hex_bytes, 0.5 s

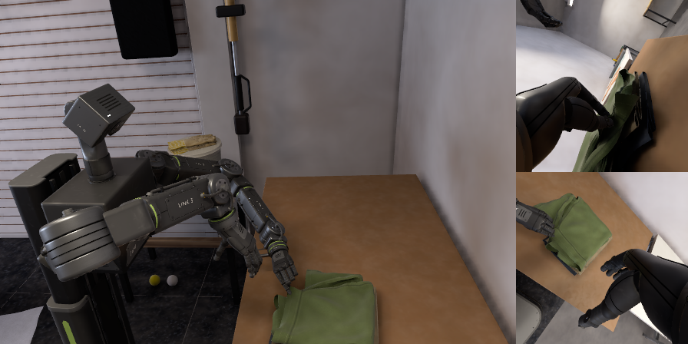R -100 586 745, -34 94 4, 93 34 -13, 75, tips 13 -5 104, 18 83 106, 4 83 105, -11 84 102, -23 84 88. L 27 823 902, 36 74 -57, 11 57 81, 0, tips 12 -32 106, 14 -44 106, 5 -37 59, -8 -34 53, -17 -33 48. Base. Camera 888, -3 43 90, 100 8 0

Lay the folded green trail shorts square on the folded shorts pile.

80080080080080080011C8008008008008008008008008008008008008008008008137BD768800800800FFF8008008007FE80D7FD8007FF7DA8028027DC7F97FF7E8800800800
